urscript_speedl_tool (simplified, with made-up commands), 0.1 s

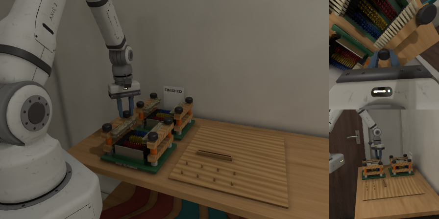R -157 365 867, 0 100 0, -91 0 -41, 30. Camera 491, -1 38 93, 100 2 0

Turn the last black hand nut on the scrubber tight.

speedl(in_tool([0.000, 0.000, 0.000, 0.00, -0.02, 1.71]), a=5)
rq_move(162)
